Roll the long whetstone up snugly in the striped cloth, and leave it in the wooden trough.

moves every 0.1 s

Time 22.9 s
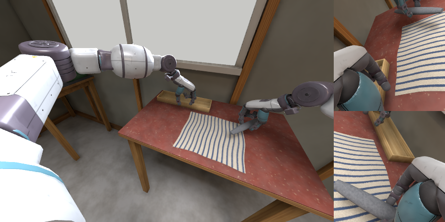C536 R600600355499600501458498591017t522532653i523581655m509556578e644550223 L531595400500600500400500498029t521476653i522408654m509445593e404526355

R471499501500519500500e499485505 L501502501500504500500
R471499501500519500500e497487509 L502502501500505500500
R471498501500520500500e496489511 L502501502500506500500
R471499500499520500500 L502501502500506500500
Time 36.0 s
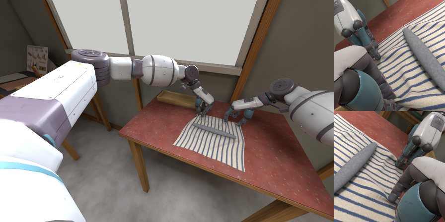C536 R595611371495600502410495544027t521526653i522592655m509554593e627561251 L557609390500600500408500540000t521455654i526437655m509444579e432534363

hold
hold
Rt500494501
hold
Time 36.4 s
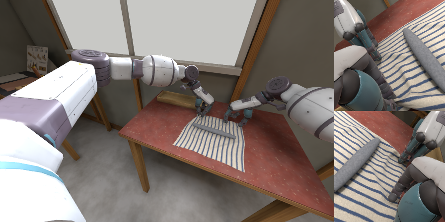C536 R595611371500600500410500544032t521522654i521593655m509554593e627559252 L557609390500600500408500540000t521455654i526437655m509444579e432534363

hold
hold
Rt500498500
R501504500500500500500t500502500i500497500
R499503501t500506499i501494500
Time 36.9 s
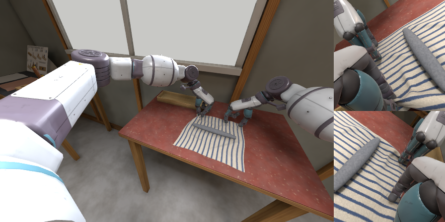C536 R595611371500600500410500544032t521521654i522592655m509554593e627559252 L557609390500600500408500540000t521455654i526437655m509444579e432534363

R497503501t500506499
R496503501t500506500i501494500
R496503501t500504500i501494500
R496503501t500504500i501494500
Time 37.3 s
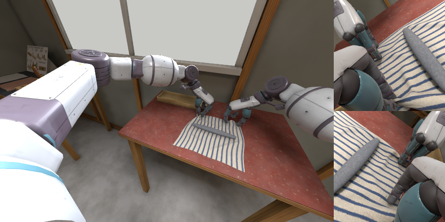C536 R594611372500600500410500544023t521527654i523585655m509554593e626559253 L557609390500600500408500540000t521455654i526437655m509444579e432534363

R496503501500500501500t500505500i501494500
R497503501t500505500i500494500
R497503501500500501500t500505500i500495500
R496503501t500506500i500494500
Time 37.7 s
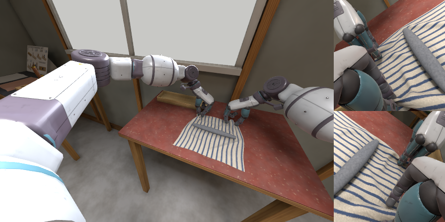C536 R593611372499600501410499544016t521530654i523579655m509554593e626559253 L557609390500600500408500540000t521455654i526437655m509444579e432534363

R496503501500500501500t501507500i501494500
R496503501501499502500t501507500i501494500
R496503501t501507500i501494500
R496503502t501507500i501494500
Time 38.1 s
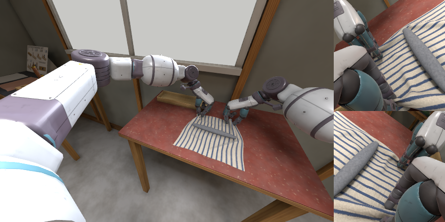C536 R591611372498600501410497543006t521537654i524571655m509554593e626560253 L557609390500600500408500540000t521455654i526437655m509444579e432534363

R496503502500500501500t500507499i500494500
R496503502500500502500t500507499i501494499
R497503501t500507499i501493498
R498502501t500505500
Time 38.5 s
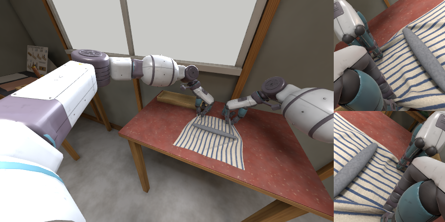C536 R590611373496600501410496543000t521543653i525565655m509554593e625561254 L557609390500600500408500540000t521455654i526437655m509444579e432534363

Rt500505500
Rt501500500
Rt500500499
hold
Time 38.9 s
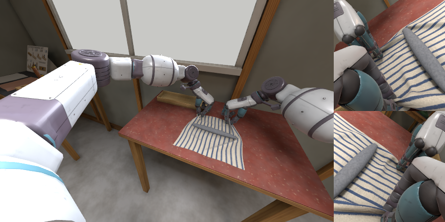C536 R589611373496600501410496543000t521544653i525564655m509554593e625561254 L557609390500600500408500540000t521455654i526437655m509444579e432534363

R499500500499501498500
R499497499498501496500t501505499i500499500m500500499 L500499500
R498493499t501511497i501493497m500500496 L500495499
R497489497t502517495i502487495 L499491497
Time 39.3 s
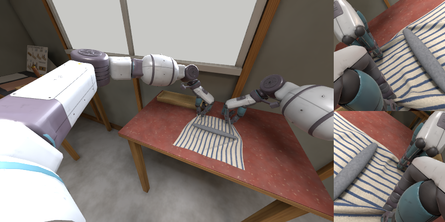C536 R589609373500600500410500544000t521545653i525564655m509555591e625559254 L557608389500600500408500540000t521455654i526437655m509444579e432534363

R496485493m500500496 L498485493
R495481488m500500496e509489492 L495481489
R492476484m500500496e512486487 L493477484
R491476482m500500496 L492477484
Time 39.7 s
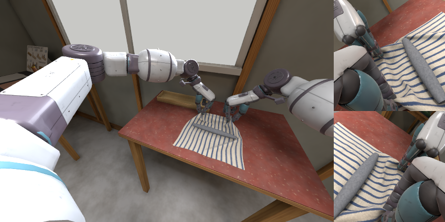C536 R586601367500600500410500544000t521546653i525564655m509555586e628555250 L555600384500600500408500540000t521455654i526437655m509444579e428530362

R494485488m500500496 L495485489
Rm500500496 L498494496
Ri502487495m500500496
Rm500500497
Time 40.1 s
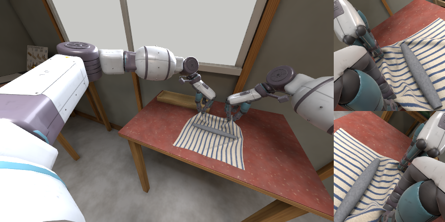C536 R585599365500600500410500544000t521546653i525564655m509555581e630553248 L554598383500600500408500540000t521455654i526437655m509444579e425528361

R500500500500499500500m500501497
hold
L500499499
L500500499
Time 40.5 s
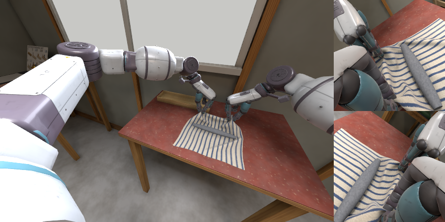C536 R585599365500600500410500543000t521546653i525564655m509556579e630553248 L554597383500600500408500540000t521455654i526437655m509444579e426528362

hold
hold
hold
R494493488 L495493489
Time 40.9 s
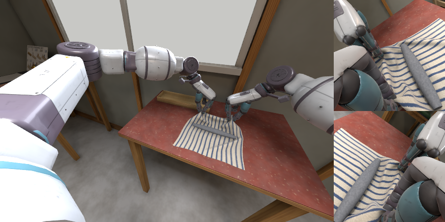C536 R585599365500600500410500543000t521546653i525564655m509556578e630553248 L554597382500600500408500540000t521455654i526437655m509444579e425528361

R489487476 L489487477
R486487467e517494475 L485487470e478495495
R485494466 L484494469e477499494
R486506468 L484507471
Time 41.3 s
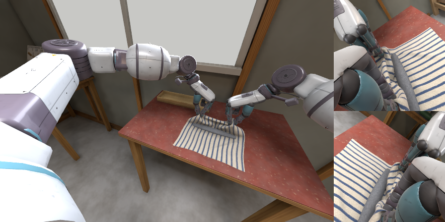C536 R579595353500600501410500543000t521546653i525564655m509556578e636551240 L548594371501600501408500540000t521455654i526437655m509444579e418526360

R488516470 L485515474
R491517473 L486516477
R494514475 L486513481
R498520480e507508482 L487520487
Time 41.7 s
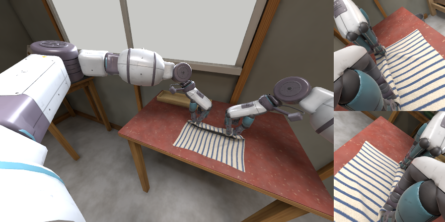C536 R576600343500600500410500544000t521546653i525564655m509556578e640555230 L542599362501600501408500540000t521455654i526437655m509444579e410527357

R501528485e504511487 L488529492
R503524493t502514496 L492524497
hold
hold
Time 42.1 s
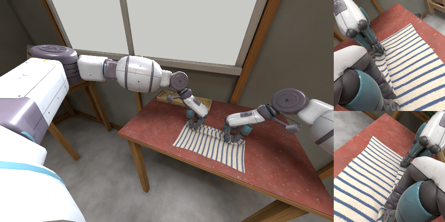C536 R576608339499600500410499543000t521548652i525567655m509556578e641559226 L539607360501600500408501540000t520454654i526435655m509444579e407530356

hold
R502500499
hold
hold
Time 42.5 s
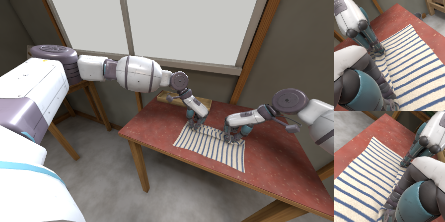C536 R576608339499600500410499543000t520549653i525567655m509556578e641559226 L539607360501600500408501540000t520454654i526435655m509444579e408530357

hold
R502502500500501499500 L499502502t503481494
R502504499t502503498i501493497m500499503 L499504502t502491496i500507497m500501503
R502503498499501499500t501487501i499511500m500500507 L498503500t502509499i497485501m500502509
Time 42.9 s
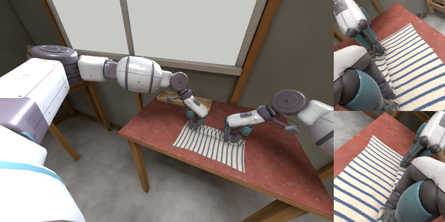C536 R576609339500600501410499544000t521549652i525567656m509555579e642559226 L539608360501600500408501540000t519454654i526435655m509444579e408530357

R501500497499502500500t501476501i497523499m500499513 L497499498500499501500t502521499i496475500m500501509
R499495494t500476501i497525499 L495495495t502524500i496472499m500500508
R496492489500502500500i498517499 L494492490t500516500i498482498m500500507
R494490483t500495500i499506500m499500503 L491490484t500506500i499493499m500501504
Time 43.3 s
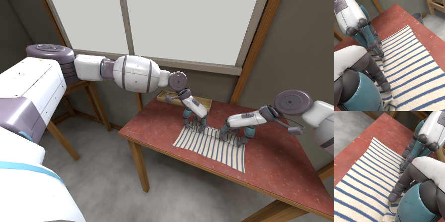C536 R575607335500600500412500547029t521524653i522593654m509554592e642558224 L537606357500600500408500539029t521476653i522407654m509446592e406529356

R492490479500501500500 L488489479500499500500t500501500i500499500m500500503e483498493
R491492475500501500500e508493481 L485492476e480501492
R490496472500502500500i500499500e508494479 L483497473i500501500
R489501467500502500500e508497475 L481501469
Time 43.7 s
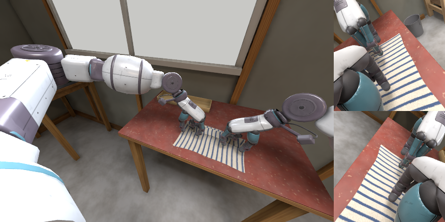C536 R571605325500600500413500549030t521524653i522593655m508554593e646556216 L531604347500600500408500538030t521477653i522407655m509446593e398529353

R488504465e508501473 L480503466500499500500
R490506469500501500500e506502477 L483505470
R492507477499502500500e504503483 L486507477499499500500
R495510487e502503490 L492510487
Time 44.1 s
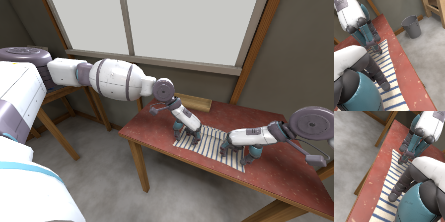C536 R567607314501600500414500551030t521524653i522593655m508554593e648557207 L524606336500600501407500537029t521477653i522408654m509446593e390530349

R498513494499502501500 L496513494
R499513498 L499513498
R500511499 L500511499
R500506500 L500506500500499500500
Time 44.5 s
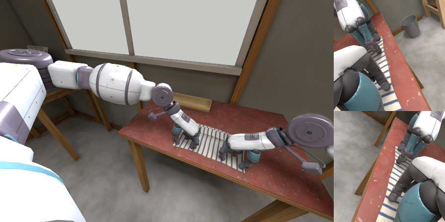C536 R567611312500600500414500552030t521524653i522593655m508554593e648558205 L523610335500600500407500537029t521477653i522408654m509446593e390531349

hold
R500504500
hold
Rt500502500i500498500 Lt500499500
R499503501t500505500i500495500 L501502500500500500500t500495500i500504500
R498502502 L503501500499500499500
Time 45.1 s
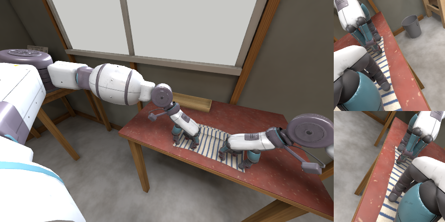C536 R567611313500600500414500552028t521525653i522592655m508554593e648559205 L523610335501600500407501536028t521476653i522408654m509446593e390532349

R497502503500500500500t501505500i501495500 L504501500
R497502503t501505500i501495500 L504502500500500499500t500496500i500504500
R497502502500500501500i500495500 L504502499500500498500i500504500
R497502502t500505500i500495500 L504501499t500496500
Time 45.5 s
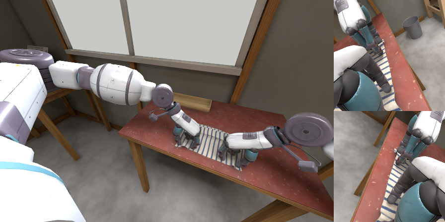C536 R566611314500600500415500552021t521529653i523587655m508554593e648559206 L525610335502600500407502536024t521473653i522412654m509446593e390532349

R497502502501500501500t500505500i500495500 L504502500t500495500i500504500
R497502503501500501500t500505500i501495500 L504502500499500499500t500495500i500504500
R498502503t500506500i501495500 L504502500t500495500i500504500
R497502503t500506500i500495500 L504502500499500498500t500495500i500504500
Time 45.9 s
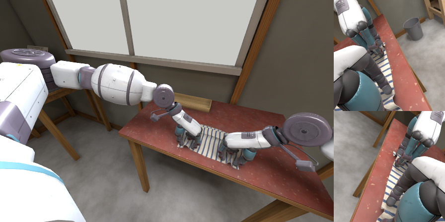C536 R564611315499600501415498552014t521533654i523580655m508554593e648559207 L526610334503600499407503536017t521470653i523417655m509446593e391531350

R497502503501500502500t500506499i500495500 L504502500t500495500i500504500
R497502503t500507499i500495500 L504502499t500494500i500504500
R498502502i500495500 L504502499t500494499i501504500
R497502502t500504500i500495500 L504502499500501498500t500494499i500504500
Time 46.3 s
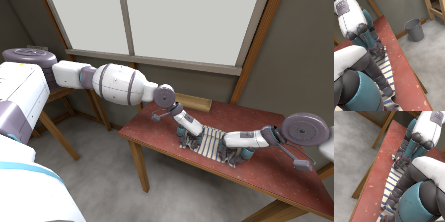C536 R563611315498600502415497552005t521539653i524575655m508554593e647560208 L528610334504600498407504536012t521466654i523422655m509446593e393531351

R497502503501500502500t500504500i500495500 L504502500t500494499i500504500
R497502503t501504500i501494500 L503502500499500498500t500496500i500504500
R498502502t500505500i501494500 L503502500t500497500i501505500
Rt500505500i501494500 Lt500496500i501505500
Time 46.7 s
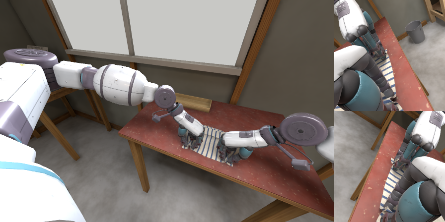C536 R562611316496600502415495552000t521543653i525568656m508554593e647561208 L529610334506600498407506536004t521461653i524427655m509446593e393532351

Rt500505500i501494499 Lt500495500i501505500
Rt500506500i501495499 L500502500t500495500i500505500
Rt500503499i500497499 Lt500495500i500505500
Rt501509497i501490497m500500498 Lt500495500i500505500
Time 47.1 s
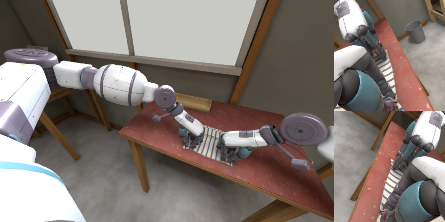C536 R562611316496600502415495552000t521545654i525565655m508554593e647561208 L529610334506600498407507536000t521457654i525433655m509446593e393532351

Rt502516495i503484494m501499496 Lt500494500i501505499
Rt502521493i503480492 Lt500493500i501505499
Rm500500496 Lt500496499
Rm500500496 Lt501489497i502510497m500500498
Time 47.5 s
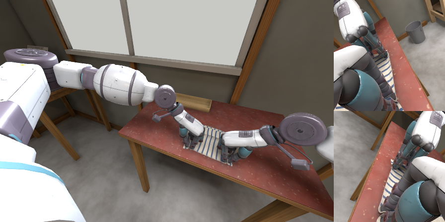C536 R562611316496600503415495552000t521544654i531560654m509553589e647561208 L529610333506600498407507536000t521456655i525434655m509446593e393532351

Rm500500496 Lt502483494i503517494m500501496
Rm500500496 Lt502479493i503521492
Rm500500496 Lm500500496
Rm500500496 Lm500500496
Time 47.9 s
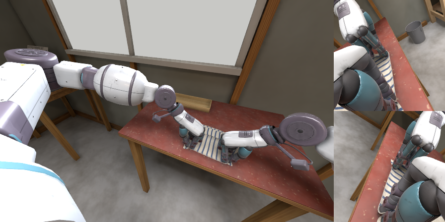C536 R562611316496600503415495552000t520544654i531559654m509554584e647561208 L529610333506600498407507536000t521455654i525436655m509447589e393532351

Rm500500496 Lm500500496
Ri497486494m500501497 Lm500500496
R501500501499499498500t503520494 L501501500501500503500t502480493m500500496
R501498502498499496500i498486494m500502499e499489510 L503499500502500506500i503518493m500500496
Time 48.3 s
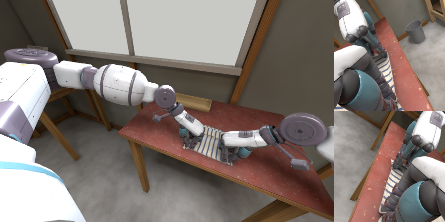C536 R562611316497600502415496552000t518545654i527561654m509555580e647560209 L529610333505600498407505536000t521455654i525436655m509446584e394531351

R501494504498500496500t505519494m500501499 L505495502502500506500t502481494m500500496
R501489505i503485494 L504489505m500499497
R503478509 L505477509
R506466515 L507466515m500498499e501492500
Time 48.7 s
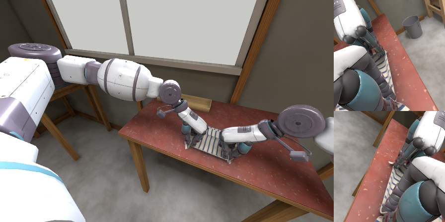C536 R563606318500600500415500552000t518544654i527561654m509556579e647556212 L531605335500600500407500536000t521455654i525436655m509445580e397527352

R510460523i501486494 L511461524
R512463526t505518495 L513464528i503518493m500499499
R510476520 L510476521
hold
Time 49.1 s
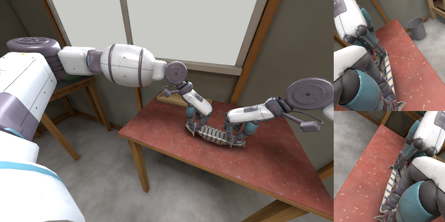C536 R567593326500600500415500552000t517546653i527562654m509556579e645550219 L535592344500600500407500536000t521455654i525436655m509444579e400523353

Lt502482494
R500500499500500500500
L500500500
hold
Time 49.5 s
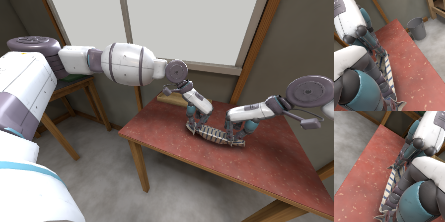C536 R567592328500600500414500552000t517546653i527562655m509556579e645550219 L536591344500600500407500536000t521455654i525436655m509444578e401523353

hold
hold
R500501501 L500501501
hold
